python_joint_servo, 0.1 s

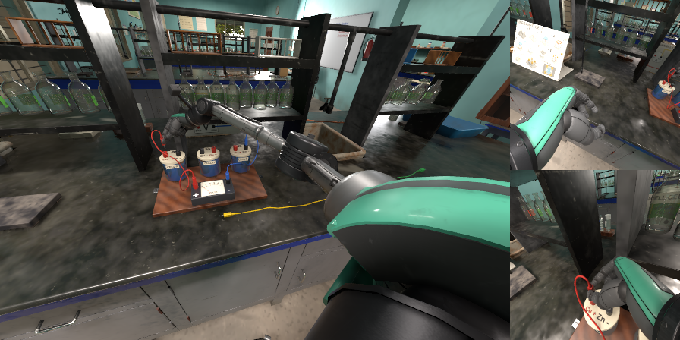R joints 79 35 -60 54 88 -46 33, 736 -189 185, 14 69 -71, 98 -19 1, 1, tips 15 36 124, 16 59 125, 7 44 64, -10 43 57, -22 42 51. L joints 4 42 31 128 73 -83 46, 432 297 222, 17 -69 -70, -97 -25 0, 16, tips 15 -25 124, 15 -69 126, 6 -44 74, -10 -40 66, -22 -39 60. Torso joints 289. Base. Head -41 33. Camera 102 -58 479, 59 -55 -59, -65 -76 5
right.servo_j([1.375, 0.612, -1.052, 0.947, 1.538, -0.799, 0.581])
right.gripper.move(0.001)
right.move_thumb(0.015, 0.036, 0.124)
right.move_index(0.016, 0.059, 0.125)
right.move_middle(0.007, 0.044, 0.064)
right.move_ring(-0.010, 0.043, 0.057)
right.move_little(-0.022, 0.042, 0.051)
left.servo_j([0.068, 0.731, 0.549, 2.237, 1.281, -1.446, 0.798])
left.gripper.move(0.016)
left.move_thumb(0.015, -0.025, 0.124)
left.move_index(0.015, -0.069, 0.126)
left.move_middle(0.006, -0.044, 0.074)
left.move_ring(-0.010, -0.040, 0.066)
left.move_little(-0.022, -0.039, 0.060)
torso.move(0.289)
base.move(0.000, 0.000, 0.000)
head.move(-0.715, 0.577)

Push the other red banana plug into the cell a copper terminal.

right.servo_j([1.366, 0.613, -1.056, 0.963, 1.528, -0.789, 0.598])
right.gripper.move(0.000)
right.move_thumb(0.016, 0.042, 0.123)
right.move_index(0.017, 0.052, 0.123)
left.move_thumb(0.016, -0.025, 0.124)
left.move_index(0.016, -0.068, 0.126)
left.move_ring(-0.010, -0.041, 0.066)
left.move_little(-0.022, -0.039, 0.059)
head.move(-0.714, 0.577)
